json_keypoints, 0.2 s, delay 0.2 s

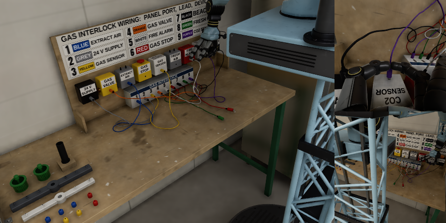R 746 -392 138, 4 17 -98, -2 99 17, 0, tips 0 -12 158, 30 125 157, 0 10 160, -30 124 158. Base. Camera -261 834 757, 65 -55 -53, -69 -72 -9
{"arm": {"points": [741.6, -412.2, 255.9, 746.5, -401.9, 136.0, 746.1, -382.2, 139.4], "thumb": [0.0, -11.7, 157.6], "index": [30.3, 124.6, 157.1], "middle": [0.0, 9.7, 160.0], "ring": [-30.3, 123.8, 157.6]}, "base": [0.0, 0.0, 0.000]}

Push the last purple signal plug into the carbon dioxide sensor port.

{"arm": {"points": [744.2, -410.2, 267.9, 749.3, -400.2, 148.0, 748.9, -380.1, 151.4], "thumb": [0.0, -4.9, 153.5], "index": [30.3, 128.6, 153.0], "middle": [0.0, -1.2, 153.7], "ring": [-30.3, 126.8, 155.6]}}
